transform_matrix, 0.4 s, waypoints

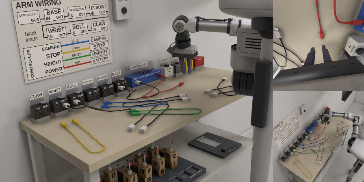R 687 -221 71, 3 -20 -98, 98 19 -1, 24. Base. Camera -255 920 460, 72 -63 -31, -67 -74 -6
matrix: -0.191 0.981 0.034 0.687 0.960 0.193 -0.201 -0.221 -0.204 -0.006 -0.979 0.071; gripper: 0.024
base: 0.000 0.000 0.000

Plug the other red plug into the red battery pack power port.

matrix: -0.174 0.984 0.031 0.703 0.964 0.177 -0.197 -0.197 -0.200 -0.005 -0.980 0.052
